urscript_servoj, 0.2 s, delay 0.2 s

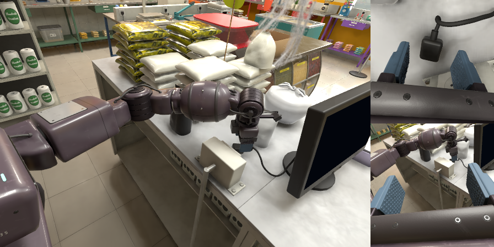R joints 23 78 70 140 -63 63 23, 331 -287 392, 66 74 -7, 75 -66 4, 94. L joints 101 33 -61 65 -105 94 13, 786 41 78, 20 3 -98, -60 -79 -14, 63. Torso joints 187. Camera 288 -226 548, 51 60 -62, 79 -61 6
servoj([0.4054, 1.3684, 1.2205, 2.4481, -1.0924, 1.0950, 0.4051]) # right
rq_move(0) # right
servoj([1.7583, 0.5832, -1.0668, 1.1381, -1.8389, 1.6440, 0.2302]) # left
rq_move(84) # left
set_torso([0.187])

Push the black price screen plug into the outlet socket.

servoj([0.4058, 1.3685, 1.2216, 2.4478, -1.0919, 1.0957, 0.4054]) # right
servoj([1.7092, 0.5706, -1.0905, 1.1294, -1.8668, 1.5846, 0.2225]) # left
rq_move(109) # left
